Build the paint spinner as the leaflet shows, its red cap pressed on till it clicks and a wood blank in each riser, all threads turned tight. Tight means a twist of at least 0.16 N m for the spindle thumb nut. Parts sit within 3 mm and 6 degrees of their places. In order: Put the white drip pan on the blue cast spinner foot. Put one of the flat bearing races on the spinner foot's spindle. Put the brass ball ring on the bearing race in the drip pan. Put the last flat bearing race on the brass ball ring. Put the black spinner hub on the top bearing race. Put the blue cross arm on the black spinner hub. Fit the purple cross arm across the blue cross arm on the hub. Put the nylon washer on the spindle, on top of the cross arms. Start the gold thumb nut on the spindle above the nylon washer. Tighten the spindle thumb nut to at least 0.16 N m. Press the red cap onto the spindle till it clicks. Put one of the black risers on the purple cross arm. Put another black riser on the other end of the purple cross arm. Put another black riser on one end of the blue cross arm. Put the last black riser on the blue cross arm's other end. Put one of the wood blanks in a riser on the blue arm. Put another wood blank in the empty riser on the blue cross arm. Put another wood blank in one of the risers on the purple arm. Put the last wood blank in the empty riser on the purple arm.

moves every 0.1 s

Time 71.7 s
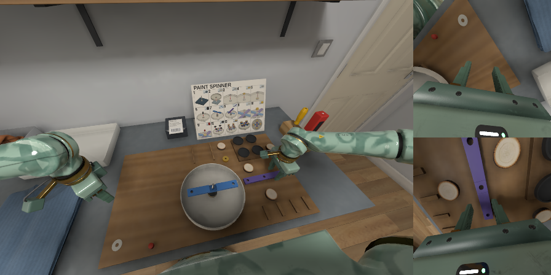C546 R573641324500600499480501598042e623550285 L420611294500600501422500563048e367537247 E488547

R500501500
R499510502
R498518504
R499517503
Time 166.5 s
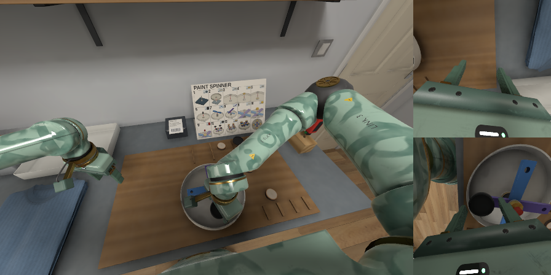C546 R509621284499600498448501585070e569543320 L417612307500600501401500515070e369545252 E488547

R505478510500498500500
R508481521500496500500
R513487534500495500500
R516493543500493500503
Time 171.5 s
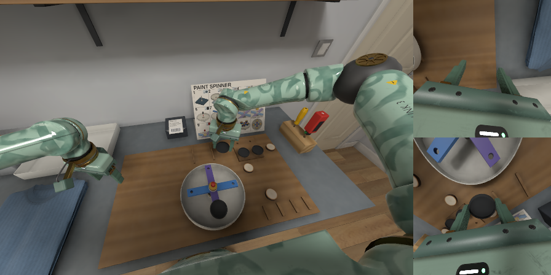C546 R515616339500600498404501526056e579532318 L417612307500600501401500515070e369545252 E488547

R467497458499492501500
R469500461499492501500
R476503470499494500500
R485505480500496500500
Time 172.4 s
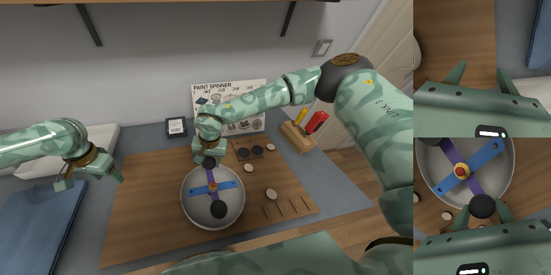C546 R502618323500600498401500516056e568532320 L417611307500600501401500515070e369545252 E488547

R500502500
R500504500
R500505501
R500505501
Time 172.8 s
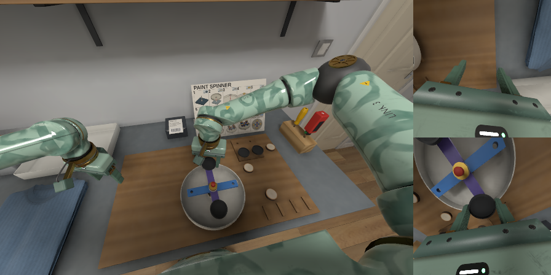C546 R502619323500600498401500516056e568533320 L417612307500600501401500515070e369545252 E488547

R500505500
R500505500
R500505500
R500505500
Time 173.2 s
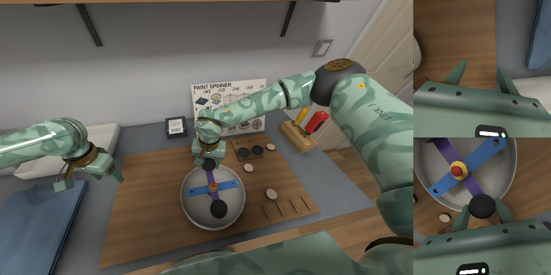C546 R502622323500600498401500516056e567535320 L417612307500600501401500515070e369545252 E488547

R500505499
R500504499
R501504500
R501504500
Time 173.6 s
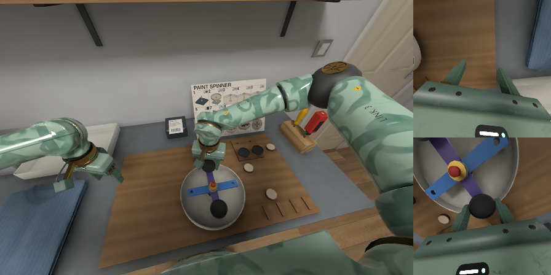C546 R502624323500600498401500516056e567536320 L417612307500600501401500515070e369545252 E488547

hold
hold
hold
R500499499500500500515
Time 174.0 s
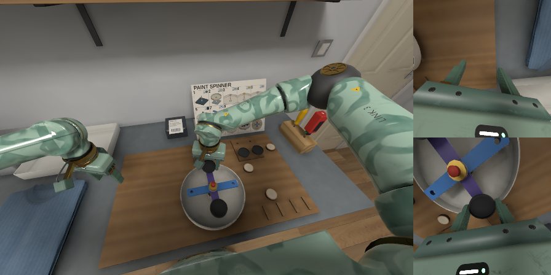C546 R502625323500600498401500516056e567536321 L417612307500600501401500515070e369545252 E488547

hold
hold
R500500500
hold
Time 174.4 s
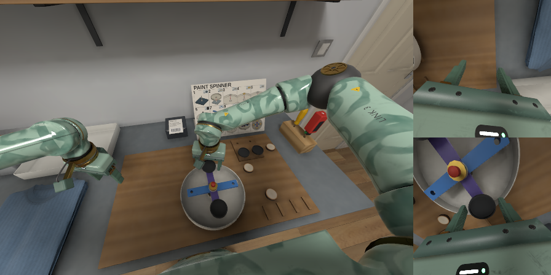C546 R502625323500600498401500516071e567536321 L417612307500600501401500515070e369545252 E488547

hold
R500490499
R502482500
R510482505500502500500
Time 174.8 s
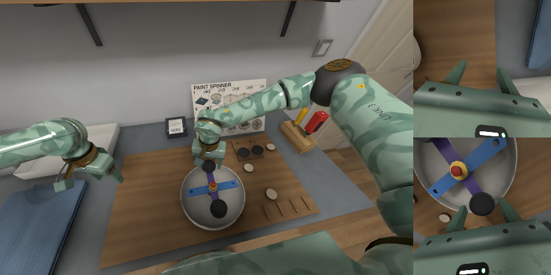C546 R502621323500600498401500516071e568534320 L417612307500600501401500515070e369545252 E488547

R519488510500503500500
R531494516500505500500
R540499520500506500503
R543502523500507500500
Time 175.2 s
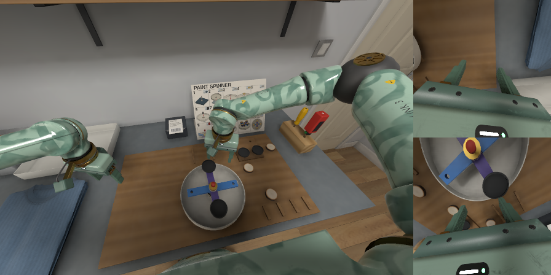C546 R515618330499600498403500523074e580531318 L417612307500600501401500515070e369545252 E488547

R543505523500507500500
R543508523500507500500
R543509523500507499500
R544511523501507499500e521502490
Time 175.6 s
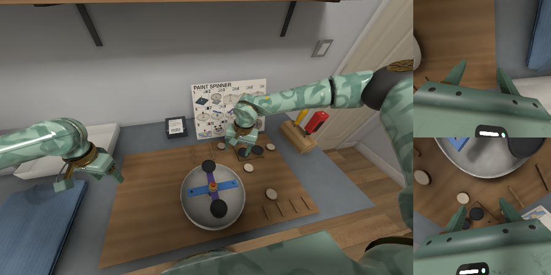C546 R534621341499600498406500533074e593533313 L417612307500600501401500515070e369545252 E488547

R543512523501507499500
R542513522500507499500
R541515522500507500500
R539518521501506500500
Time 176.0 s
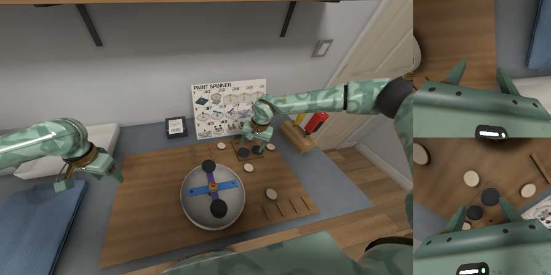C546 R553627351499600498410500543074e600536309 L417612307500600501401500515070e369545252 E488547

R536520518501505499500
R525518513501504499500
R513514507
R505508503501501500500
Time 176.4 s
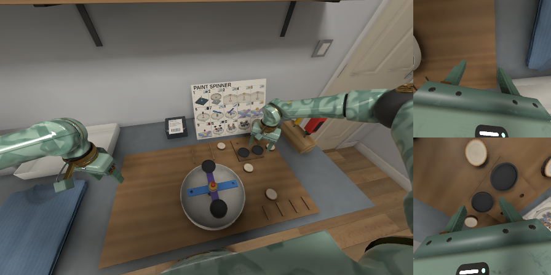C546 R564635357500600499412500548074e602541308 L417612307500600501401500515070e369545252 E488547

hold
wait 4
R500499500
hold
hold
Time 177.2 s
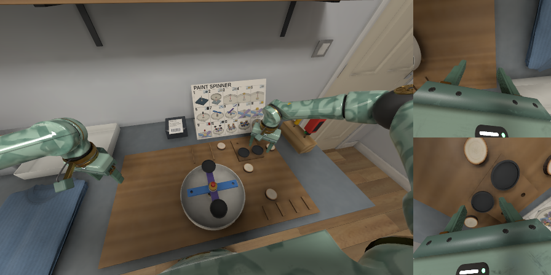C546 R565636357500600499412500548074e602542308 L417612307500600501401500515070e369545252 E488547

R500508501
R500517502
R500516502
R500511501500500500500
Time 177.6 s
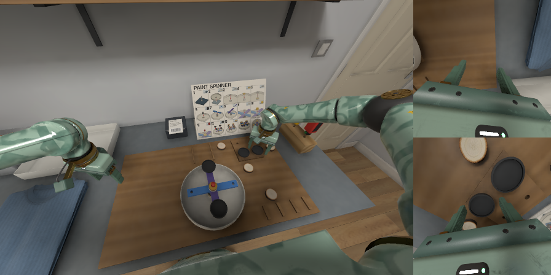C546 R565642358500600499413500548074e600545309 L417612307500600501401500515070e369545252 E488547

hold
R500501499
R500500499500500500469
hold
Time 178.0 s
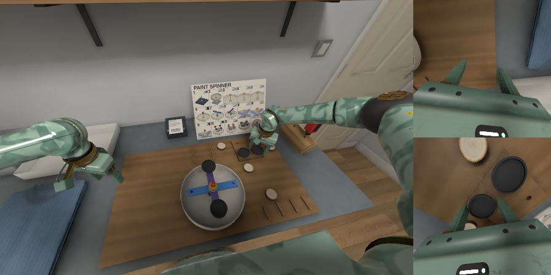C546 R565643358500600499413501549056e599546309 L417612307500600501401500515070e369545252 E488547

hold
R500499500
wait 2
R500487500
R499475499
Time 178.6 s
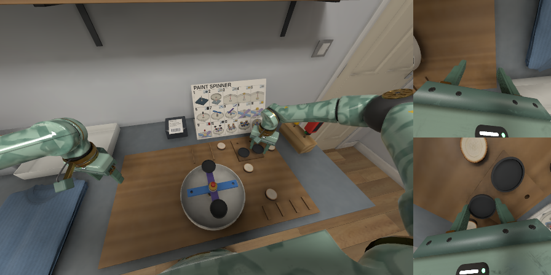C546 R565639358500600499413500548056e600545309 L417612307500600501401500515070e369545252 E488547

R496467495500499500500
R492465488500498500500
R483468477500496500500
R475473467499493500500
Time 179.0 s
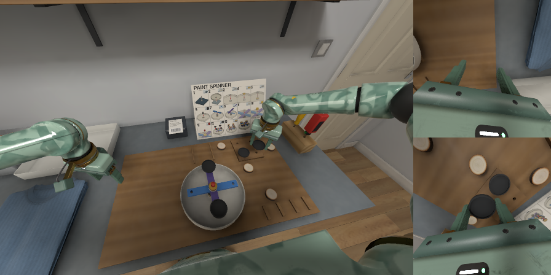C546 R559625351500600500410500544056e605536306 L417612307500600501401500515070e369545252 E488547

R471478462499492500500
R469483460499492500500
R468487458499492500500e494489503
R467490458499492500500
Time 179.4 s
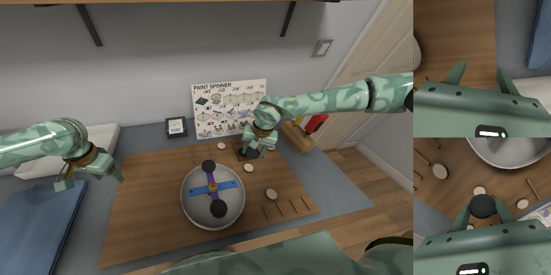C546 R545618333500600499406500533056e605530305 L417612307500600501401500515070e369545252 E488547

R466492457499492500500
R467494457499492501500
R468497458499492501500
R470501461499492500500
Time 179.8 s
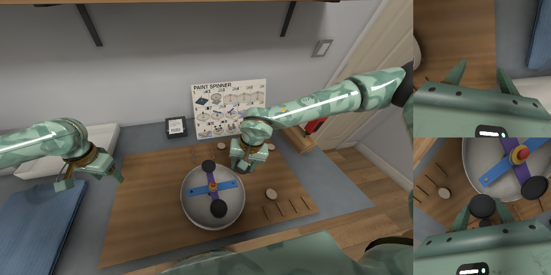C546 R531616315500600499402500521056e598529310 L417612307500600501401500515070e369545252 E488547

R476504470499493500500
R484505480499496501500
R493504490
hold
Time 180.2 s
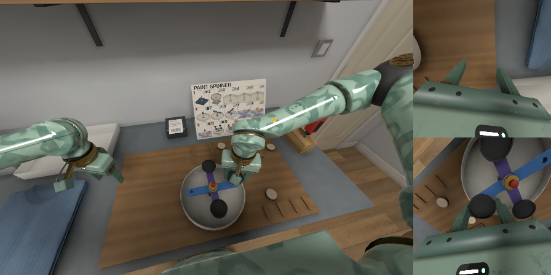C546 R525617308500600498401500516056e591530314 L417612307500600501401500515070e369545252 E488547

R500500499
hold
hold
R500502500
R501504500
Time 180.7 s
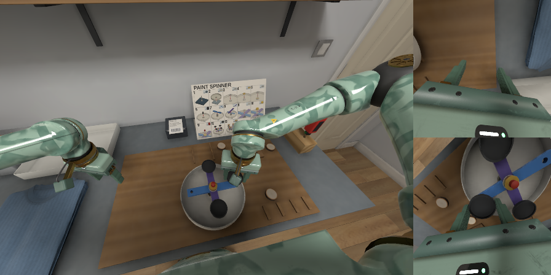C546 R525618308499600497401500516056e591531314 L417612307500600501401500515070e369545252 E488547

R501505500
R501505500
R500506499
R500506499
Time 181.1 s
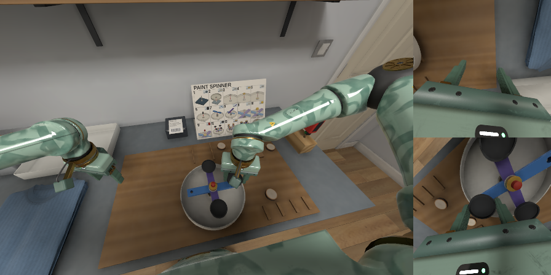C546 R525621307499600497401500516056e590532314 L417612307500600501401500515070e369545252 E488547

R501505500
R501504500
R500504500
R499505500
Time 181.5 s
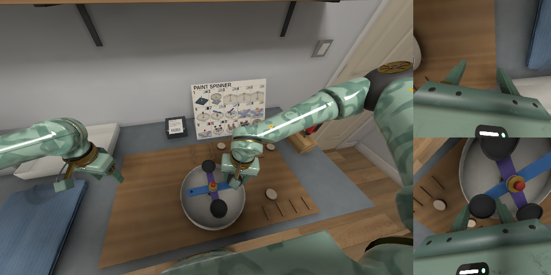C546 R525623308499600497401500516056e590534314 L417612307500600501401500515070e369545252 E488547

R500505499
R500504499
R500503500
R500501500
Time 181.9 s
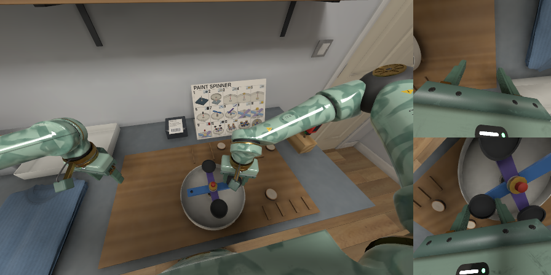C546 R525625308499600497401500516056e589535315 L417612307500600501401500515070e369545252 E488547

hold
hold
R500499500500500500515
hold
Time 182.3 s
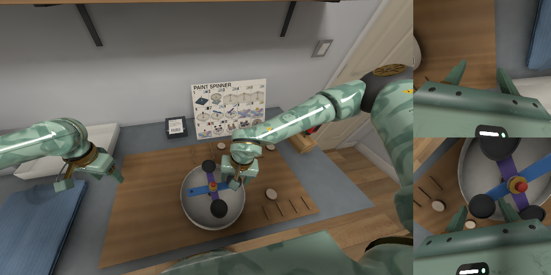C546 R525625308500600497401500516070e589535315 L417612307500600501401500515070e369545252 E488547

hold
R500500499
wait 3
R501490500
R501481502
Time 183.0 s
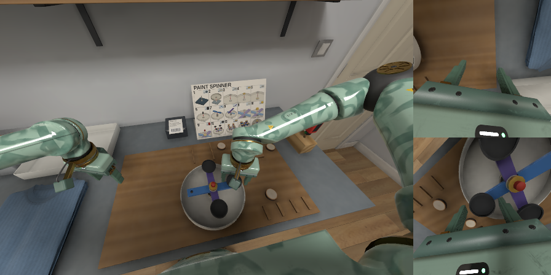C546 R525622308499600498401500516071e590534314 L417612307500600501401500515070e369545252 E488547

R505482509
R510488520500500500503
R516496533
R520503541
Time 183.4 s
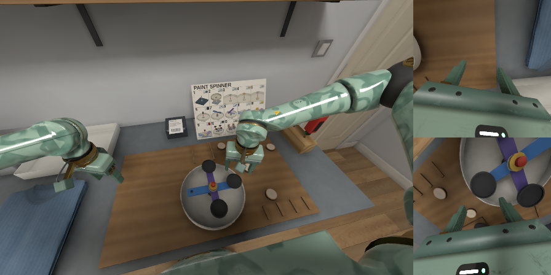C546 R530618319499600497401500516074e595530312 L417612307500600501401500515070e369545252 E488547

R521508545
R521512545
R521516545
R521519543501500499500
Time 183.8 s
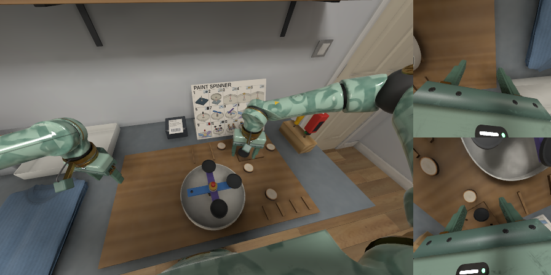C546 R540624339499600497401500516074e597533311 L417612307500600501401500515070e369545252 E488547

R520522541
R517524536
R512522525
R506518514
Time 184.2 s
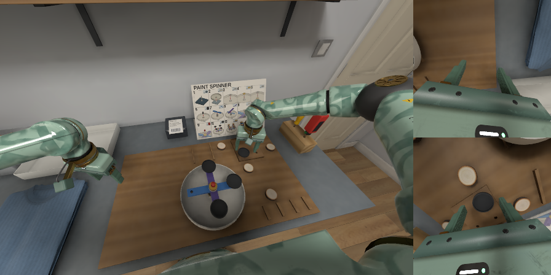C546 R547634352500600498401500516074e594539312 L417612307500600501401500515070e369545252 E488547

R502510505
hold
R500500499501500500500
hold
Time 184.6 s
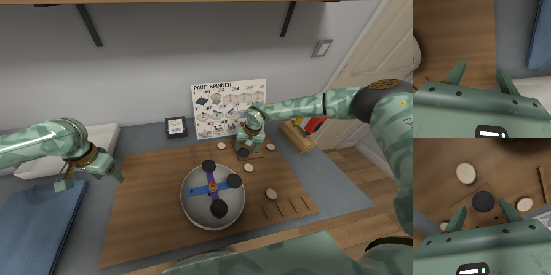C546 R547636353500600499401500516074e593541313 L417612307500600501401500515070e369545252 E488547

R500501500
R499509501
R498516502
R499516502
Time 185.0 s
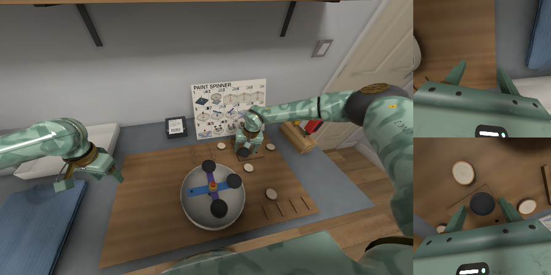C546 R547640354500600499401500516074e591544314 L417612307500600501401500515070e369545252 E488547

R500511500
R500505499
hold
hold
R500500500500500500469
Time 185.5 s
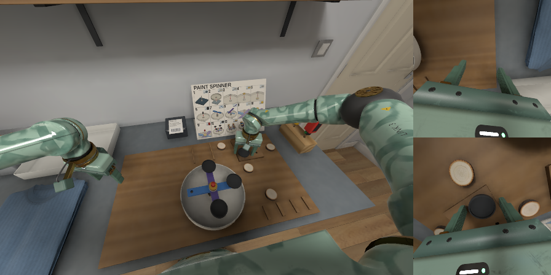C546 R546643354500600499401500516074e591546314 L417612307500600501401500515070e369545252 E488547

hold
hold
hold
hold
hold
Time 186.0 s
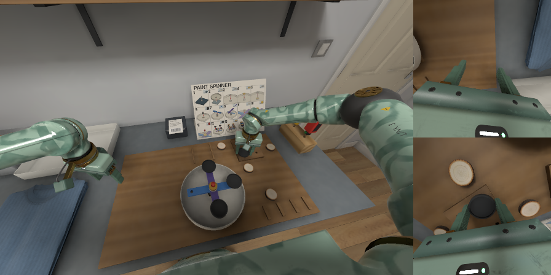C546 R546643354500600499401500516056e590546314 L417612307500600501401500515070e369545252 E488547

R500488499
R500475499
R497464496
R492459491
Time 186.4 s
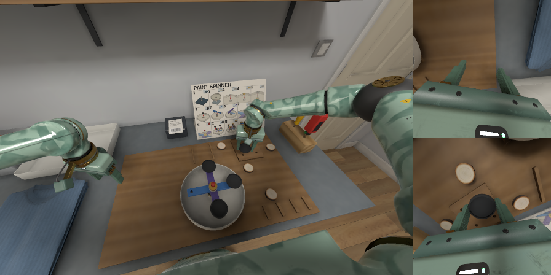C546 R545631353500600499401500516056e593540313 L417612307500600501401500515070e369545252 E488547

R482461484e502474498
R474467476e497478500
R468473471e492482502
R466479468
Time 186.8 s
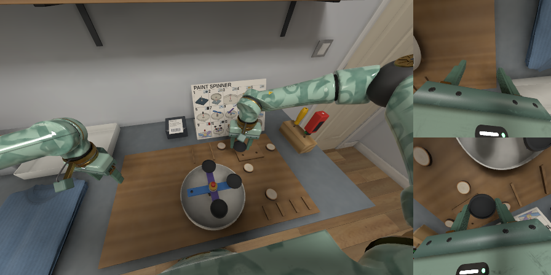C546 R533617342500600499401500516056e592530313 L417612307500600501401500515070e369545252 E488547

R463484467
R463488467
R463491466
R462493465
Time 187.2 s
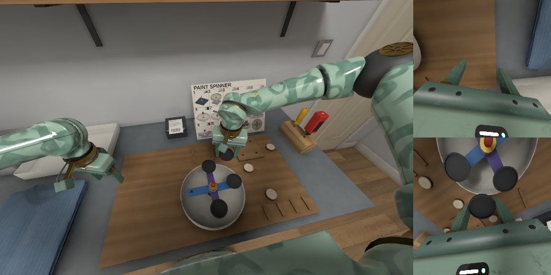C546 R517612328500600499401500516056e584527316 L417612307500600501401500515070e369545252 E488547

R462495465
R462497465
R463500466
R463503466
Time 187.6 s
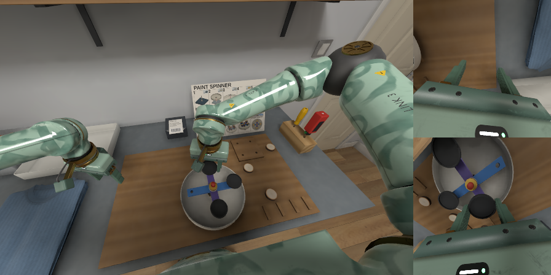C546 R500612312500600498401501516056e569527319 L417612307500600501401500515070e369545252 E488547

R463506467
R467509470
R476512478
R486512487
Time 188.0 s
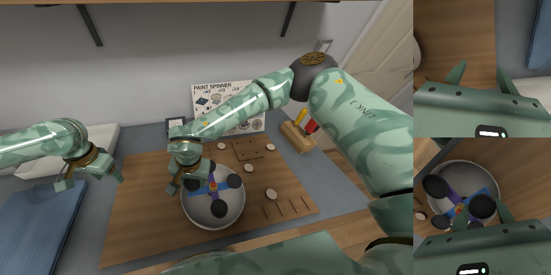C546 R487616301500600498401501516056e552531320 L417612307500600501401500515070e369545252 E488547

R495507495
R499502499
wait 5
R501500500
hold
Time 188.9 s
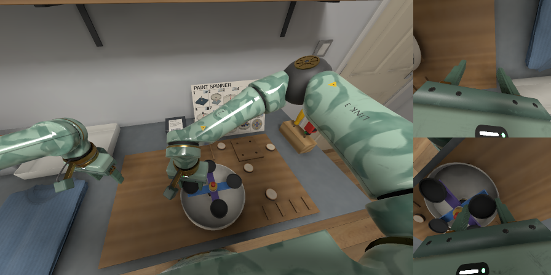C546 R486618300500600498401500516056e550533320 L417612307500600501401500515070e369545252 E488547

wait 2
R500500499
R500503499
R500505498
R499505498
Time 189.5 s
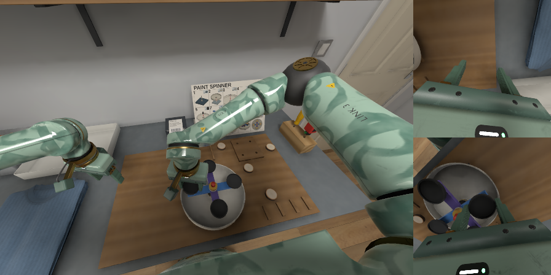C546 R486619300500600498401500516056e550534320 L417612307500600501401500515070e369545252 E488547

R499505499
R500505499
R500505499
R500505499
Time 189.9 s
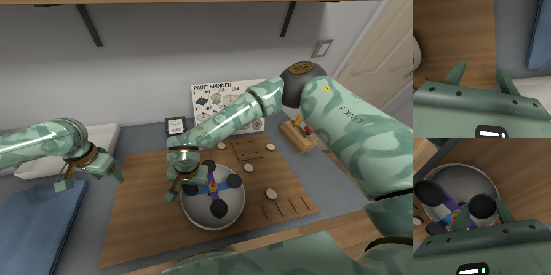C546 R486621300500600498401500516056e549536320 L417612307500600501401500515070e369545252 E488547

R500504499
R500504500
R501505500
R501505500
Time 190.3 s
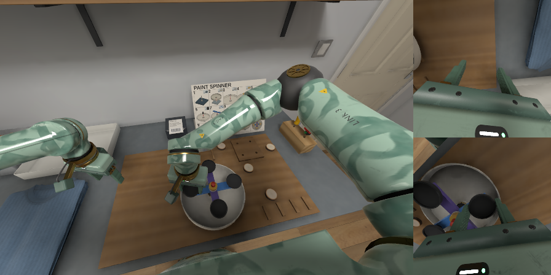C546 R486624300500600498401500516056e549537320 L417612307500600501401500515070e369545252 E488547

R500503500
R500501499
hold
hold
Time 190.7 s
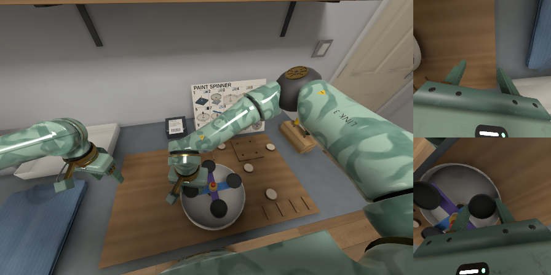C546 R486625300500600498401500516056e549538320 L417612307500600501401500515070e369545252 E488547

hold
R500500500500500500515
hold
hold
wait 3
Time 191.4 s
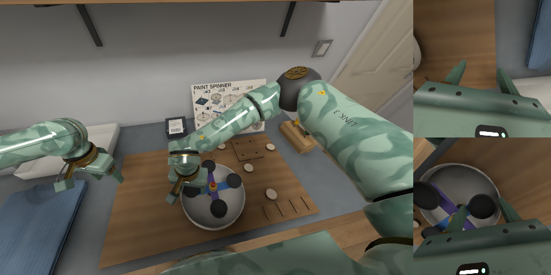C546 R486625300500600498401500516071e549538320 L417612307500600501401500515070e369545252 E488547

R501488500
R503477501
R513475506
R525479513500500500493
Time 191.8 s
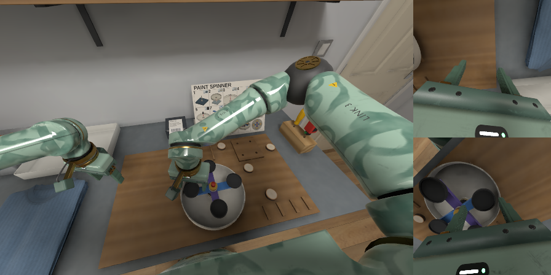C546 R489617301500600498401500516071e553532321 L417612307500600501401500515070e369545252 E488547

R536486519
R544495523
R547501525
R548505526
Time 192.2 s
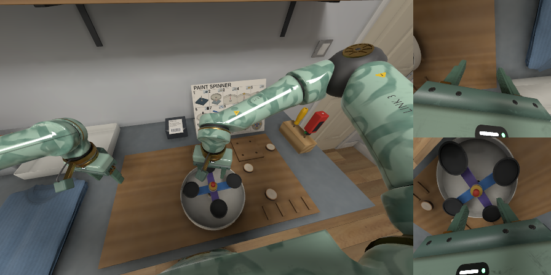C546 R506614311499600498401499516064e573528319 L417612307500600501401500515070e369545252 E488547

R548509526
R546512525
R546515525
R545518525
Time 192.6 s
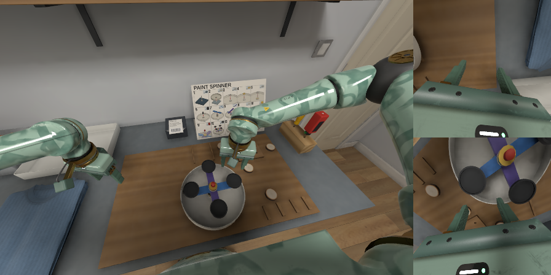C546 R527619322499600498401499516064e591529313 L417612307500600501401500515070e369545252 E488547

R544521524e530513486
R542524522e525520487
R536530519
R529533516
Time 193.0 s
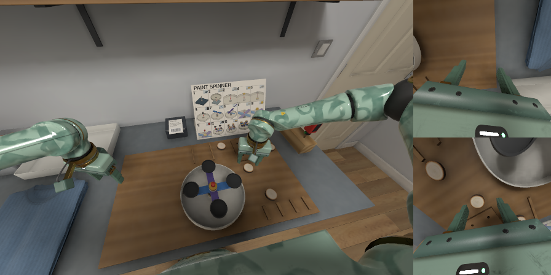C546 R545631332499600498401500516064e602537308 L417612307500600501401500515070e369545252 E488547

R517530510
R506523503
R501512500
hold
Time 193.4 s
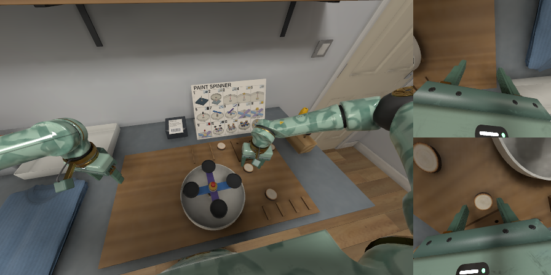C546 R550641335500600498401500516064e602542308 L417612307500600501401500515070e369545252 E488547

hold
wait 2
R499499500
hold
hold
